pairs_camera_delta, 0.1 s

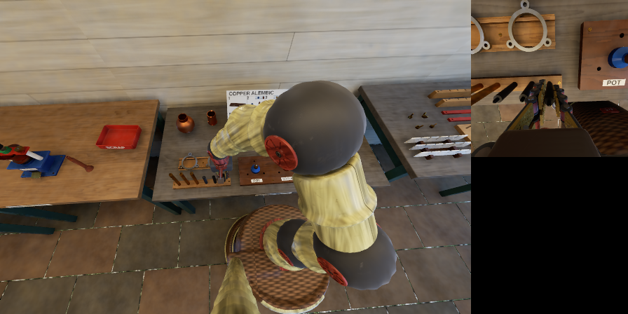R -61 98 835, -1 46 89, 100 -6 4, 14. Base. Camera 872, 0 -47 -88

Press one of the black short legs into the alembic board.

position x=+17 y=-22 z=-14 rotation rx=-0.1 ry=+0.1 rz=+0.0 grip=-14 | base forward=+0 left=+0 turn_left=+0.0
